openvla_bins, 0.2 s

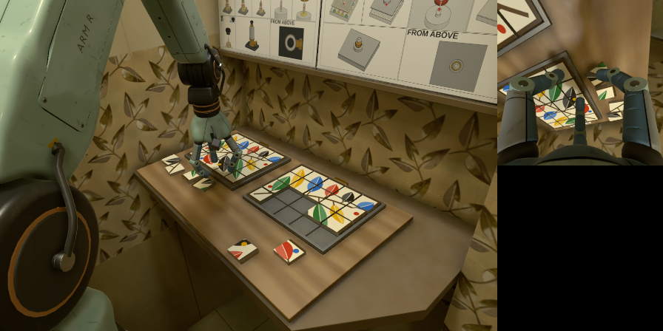R -80 1 835, 8 81 58, -96 -9 27, 56, tips 0 -36 147, 31 18 146, -32 18 147. Base. Camera 1294, -9 -85 -51

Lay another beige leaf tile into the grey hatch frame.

96 120 148 120 90 101 102 128 128 128 128 128 128 128 128 128 128 128 128
